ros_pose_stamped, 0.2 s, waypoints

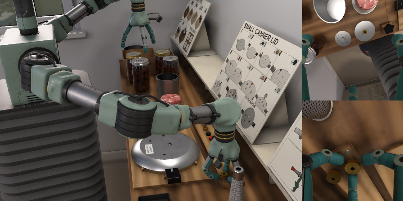R 548 -458 9, 3 -1 -100, -35 94 -2, 33, tips 0 -25 133, 21 12 132, -22 12 132. L 459 160 299, 0 0 -100, 0 -100 0, 142, tips 0 82 147, 71 -41 147, -71 -41 147. Base. Camera 129 -1177 673, 24 87 -43, 96 -29 -5
right_pose: {position: {x: 0.5481, y: -0.4579, z: 0.0093}, orientation: {x: -0.177, y: 0.984, z: -0.007, w: 0.015}}
right_gripper: {position: 0.0335}
right_thumb: {thumb_x: 0.0000, thumb_y: -0.0249, thumb_z: 0.1327}
right_index: {index_x: 0.0214, index_y: 0.0121, index_z: 0.1323}
right_middle: {middle_x: -0.0215, middle_y: 0.0122, middle_z: 0.1325}
left_pose: {position: {x: 0.4592, y: 0.1603, z: 0.2987}, orientation: {x: -1.000, y: 0.000, z: 0.001, w: 0.001}}
left_gripper: {position: 0.1421}
left_thumb: {thumb_x: 0.0000, thumb_y: 0.0820, thumb_z: 0.1466}
left_index: {index_x: 0.0711, index_y: -0.0410, index_z: 0.1465}
left_middle: {middle_x: -0.0711, middle_y: -0.0410, middle_z: 0.1465}
base: {forward: 0.0000, left: 0.0000, turn_left: 0.000}

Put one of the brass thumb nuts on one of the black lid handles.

right_pose: {position: {x: 0.5479, y: -0.4579, z: 0.0090}, orientation: {x: -0.177, y: 0.984, z: -0.007, w: 0.015}}
right_gripper: {position: 0.0244}
right_thumb: {thumb_x: 0.0000, thumb_y: -0.0199, thumb_z: 0.1327}
right_index: {index_x: 0.0174, index_y: 0.0101, index_z: 0.1323}
right_middle: {middle_x: -0.0175, middle_y: 0.0102, middle_z: 0.1324}
left_pose: {position: {x: 0.4594, y: 0.1603, z: 0.2987}, orientation: {x: -1.000, y: 0.000, z: 0.001, w: 0.001}}
base: {forward: 0.0000, left: -0.0002, turn_left: 0.000}
